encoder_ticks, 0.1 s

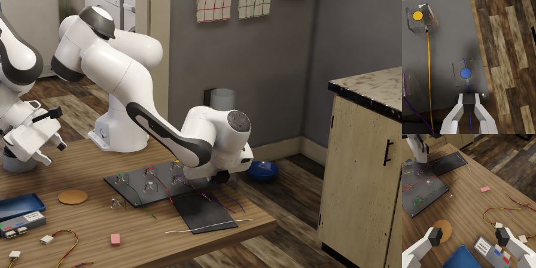R joints -16 -30 76 156 164 15 50, 345 -66 1072, 61 47 -64, 62 -79 1, 80. L joints 71 67 -67 129 53 73 -56, 460 393 909, -50 16 -85, 30 95 0, 0. Camera 1770 -832 1823, -68 61 -40, 65 76 4
1867,1710,2916,3828,3912,2222,2615,80,2853,2806,1290,3511,2657,2880,1413,0

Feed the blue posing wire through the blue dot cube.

1867,1710,2915,3828,3912,2222,2615,80,2858,2803,1290,3520,2658,2876,1410,1
